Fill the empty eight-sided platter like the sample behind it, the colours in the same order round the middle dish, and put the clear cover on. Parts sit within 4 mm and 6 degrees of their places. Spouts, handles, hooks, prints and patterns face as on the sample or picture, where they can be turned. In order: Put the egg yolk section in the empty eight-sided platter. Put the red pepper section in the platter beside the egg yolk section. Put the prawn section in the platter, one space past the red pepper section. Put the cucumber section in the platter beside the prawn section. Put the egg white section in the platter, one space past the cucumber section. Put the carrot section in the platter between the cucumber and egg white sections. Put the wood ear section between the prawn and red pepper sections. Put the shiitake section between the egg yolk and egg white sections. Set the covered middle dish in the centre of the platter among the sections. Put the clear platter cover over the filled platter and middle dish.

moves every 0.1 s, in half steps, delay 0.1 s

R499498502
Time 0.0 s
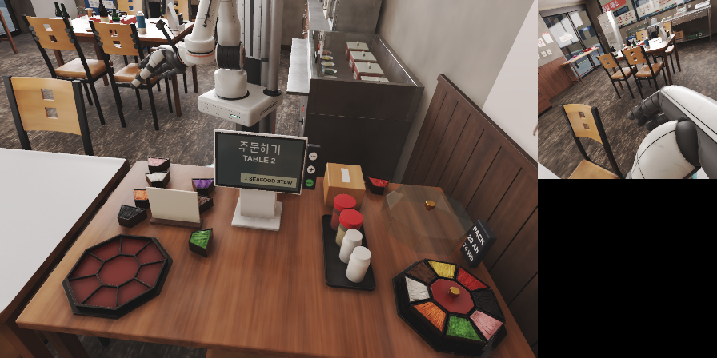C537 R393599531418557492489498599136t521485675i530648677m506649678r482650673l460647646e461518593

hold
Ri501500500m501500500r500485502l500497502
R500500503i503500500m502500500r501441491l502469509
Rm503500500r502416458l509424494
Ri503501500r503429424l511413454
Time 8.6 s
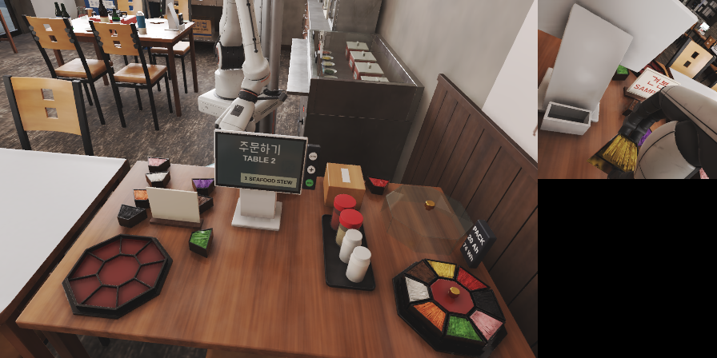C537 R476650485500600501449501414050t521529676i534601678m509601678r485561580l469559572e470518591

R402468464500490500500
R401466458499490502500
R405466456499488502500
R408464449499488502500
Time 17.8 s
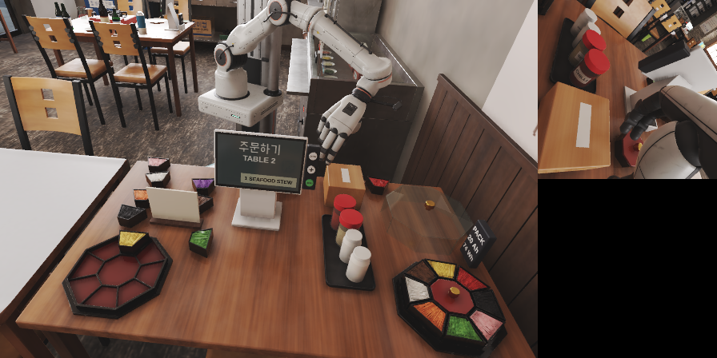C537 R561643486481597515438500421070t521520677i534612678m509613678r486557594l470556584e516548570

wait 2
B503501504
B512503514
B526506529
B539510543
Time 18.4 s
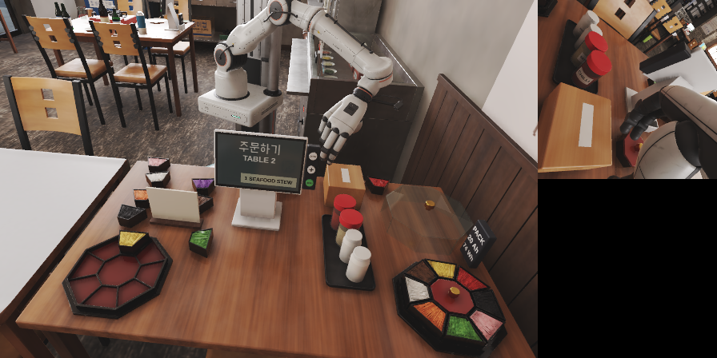C537 R563643486481597515440500420070t521520677i534612678m509613678r486557594l470556584e517548569

B549513555
B554515562
B558517567
B558517568
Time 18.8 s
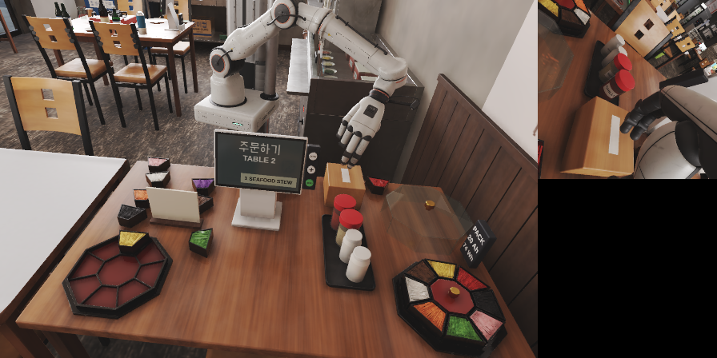C537 R580643482479597512453501412070t521521677i534612678m509613678r486557594l470556584e521548557

B555516565
B548513557
B540511546
B528507533
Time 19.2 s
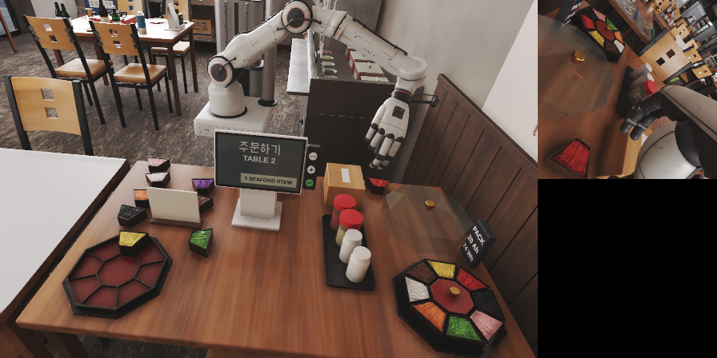C537 R603643481476597507473500404070t521520677i534612678m509613678r486557594l470556584e530548542

B515504518
hold
hold
hold
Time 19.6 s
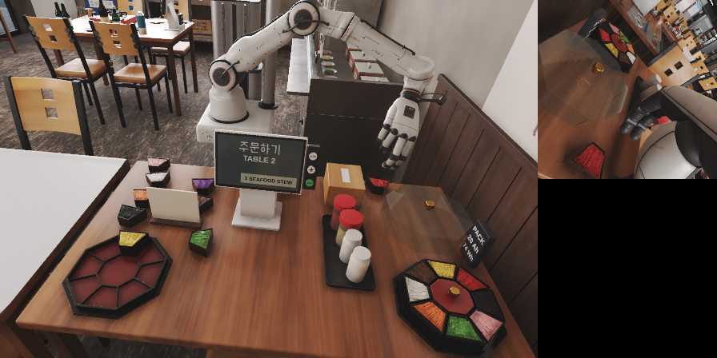C537 R609643482476597506477500403070t521521677i534612678m509613678r486557594l470556584e532548540

hold
hold
R497506498
R495516496
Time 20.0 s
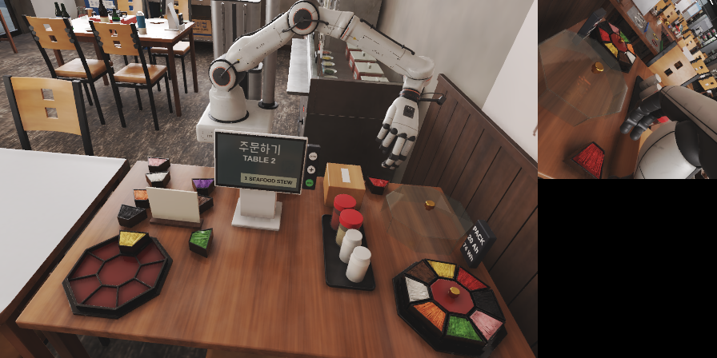C537 R608643482476597506477500403070t521521677i534612678m509613678r486557594l470556584e532548540

R492532494
R492546494500502500500
R492556494
R495554496
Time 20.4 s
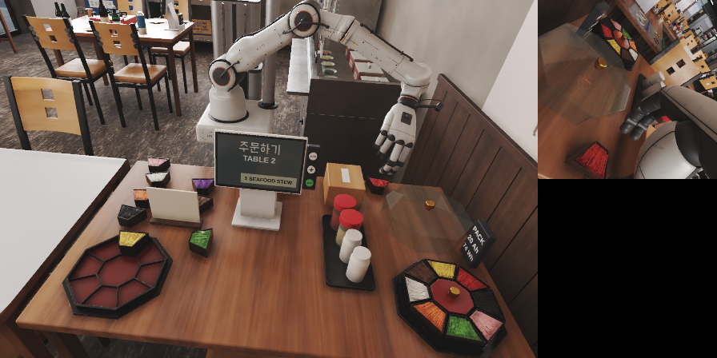C537 R607652480476597506476500403070t521521677i534612678m509613678r486557594l470556584e534551538

R497540498498500499500
R500524500
R499510502
hold
